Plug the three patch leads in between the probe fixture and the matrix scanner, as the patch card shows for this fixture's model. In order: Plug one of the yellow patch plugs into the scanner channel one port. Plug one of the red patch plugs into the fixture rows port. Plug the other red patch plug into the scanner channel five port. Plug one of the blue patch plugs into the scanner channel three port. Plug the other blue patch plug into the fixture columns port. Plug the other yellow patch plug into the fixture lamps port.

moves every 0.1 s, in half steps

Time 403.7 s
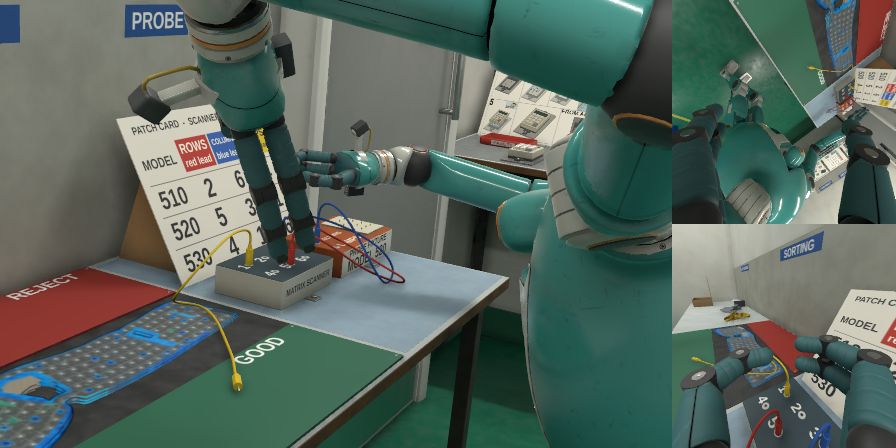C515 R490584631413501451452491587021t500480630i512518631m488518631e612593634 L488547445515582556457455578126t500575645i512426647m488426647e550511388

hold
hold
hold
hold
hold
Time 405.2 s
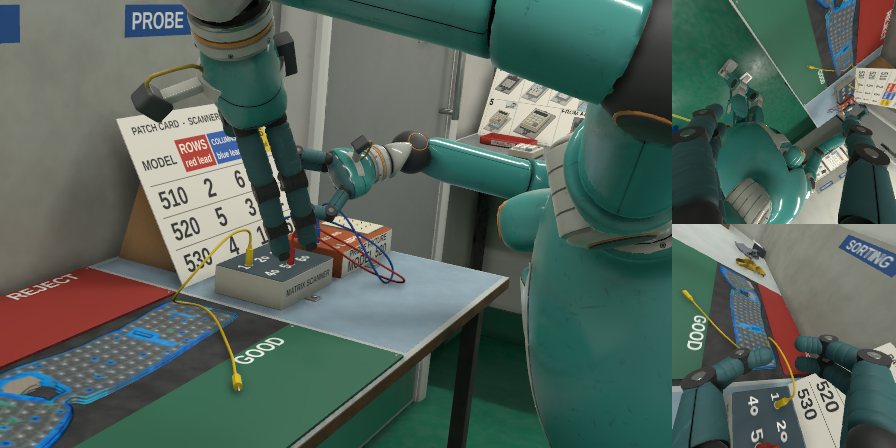C515 R488588606417526451448432552021t500480630i512518631m488518631e611586639 L488546445515582555457455578126t500575645i512426647m488426647e550511388

R492506436568476511500
R493506440566474511500
R492506443564472509500
R492504443564470509500
R492504446564468509500
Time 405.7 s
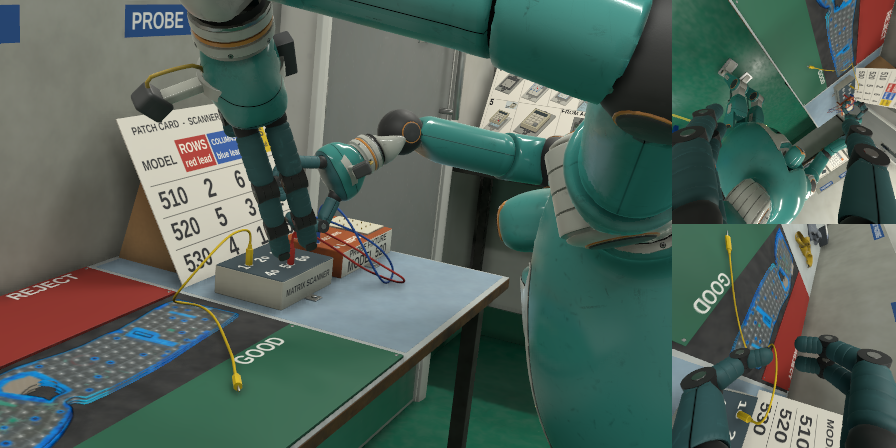C515 R486589589425548454452413488021t500480630i512518631m488518631e600576642 L488547445515582555457455578126t500575645i512426647m488426647e550511388

R492506446562464509500
R492504446559460508500
R493504448558456507500
R493504448556456505500
R493504448554454505500
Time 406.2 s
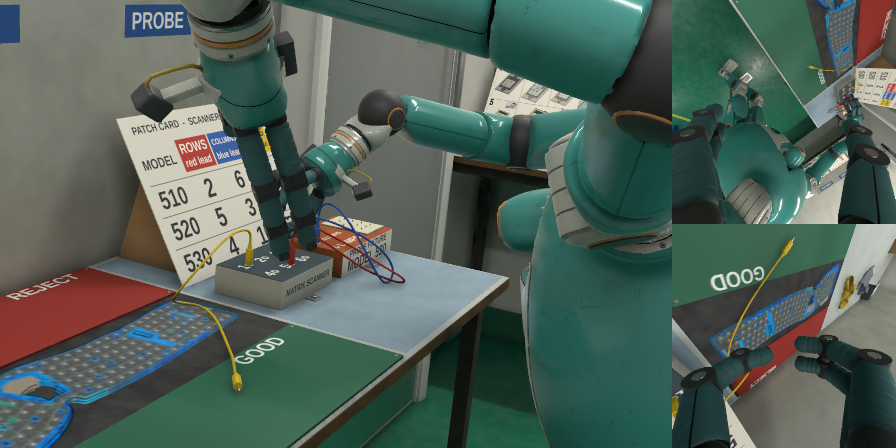C515 R484591574438567460476435428021t500480630i512518631m488518631e584568640 L488547446515582555457455578126t500575645i512426647m488426647e550511388

R492504446552450506500
R490506447550448503500
R490506447548446501500
R492504446546444501500
R494504445546442501500
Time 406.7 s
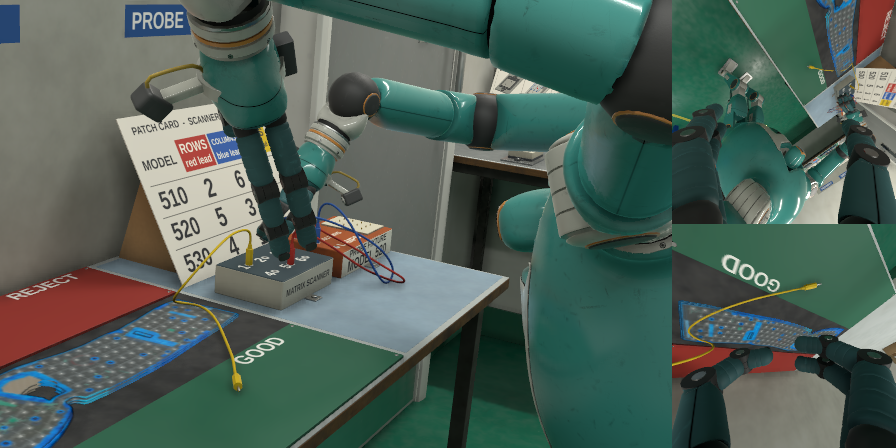C515 R483593560455583467523476406021t500480630i512518631m488518631e565559630 L488547445515582555457455578126t500575645i512426647m488426647e550511388

R494504445542440499500
R491504444536438498500
R490506443533438498500
R490508440532436496500
R492512439532434493500
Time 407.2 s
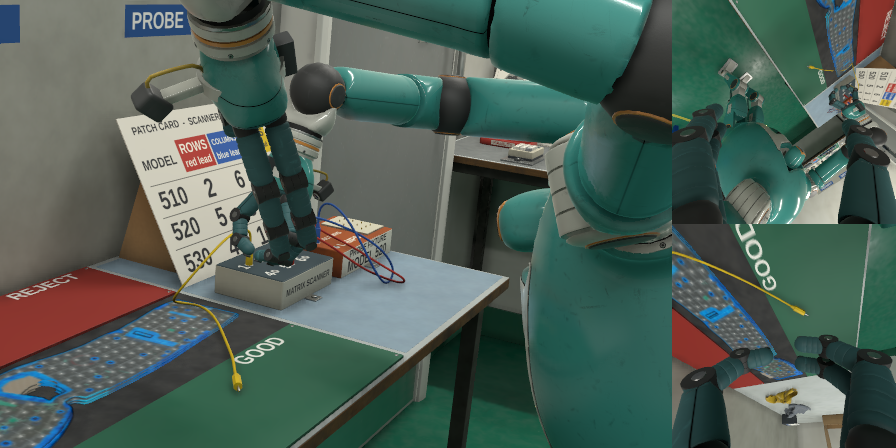C515 R481596544474594477574504432021t500480630i512518631m488518631e548551614 L488547446515582555457455578126t500575645i512426647m488426647e550511388

R490516440531434494500
R490528440524434492500
R492542446519432488500
R493560458519430488500
R493572468517432490500
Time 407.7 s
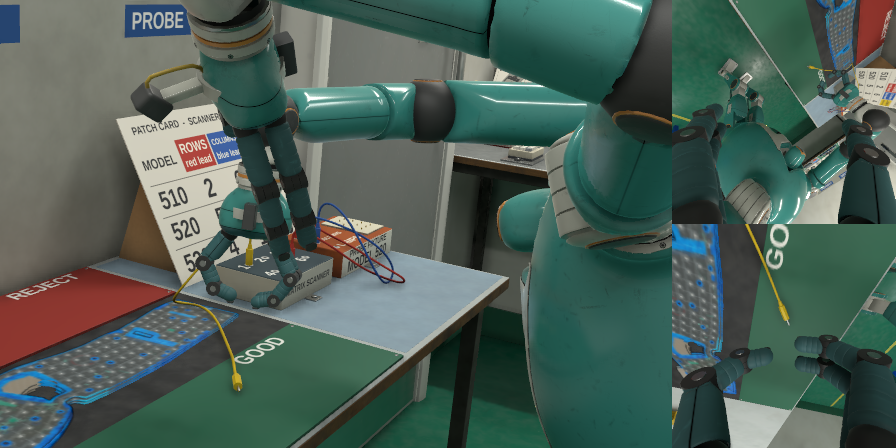C515 R479608530494599488600505492021t500480630i512518631m488518631e537550591 L488547445515582555457455578126t500575645i512426647m488426647e550511388

R496572481514444489500
R500562493510460493500
R502544499506478498500
R500526500503492500500e498504491
R499512498
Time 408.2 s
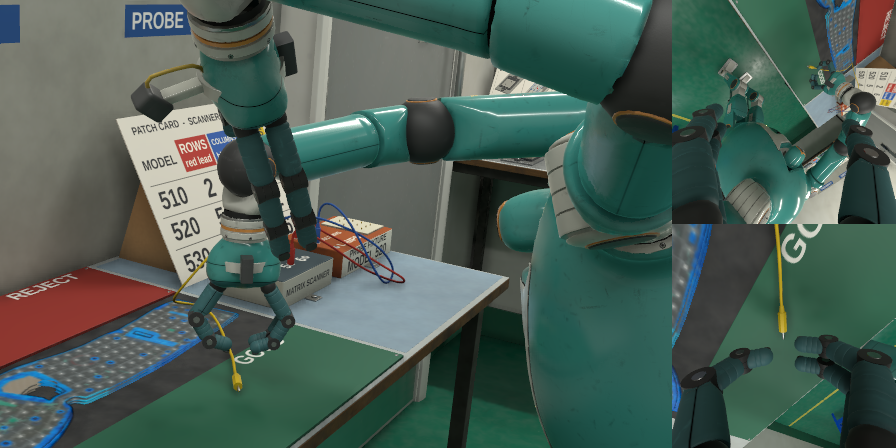C515 R479621528501600494598500518021t500480630i512518631m488518631e535556579 L488547446515582555457455578126t500575645i512426647m488426647e550511388

R498504501
hold
hold
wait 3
R499512508
R498526517
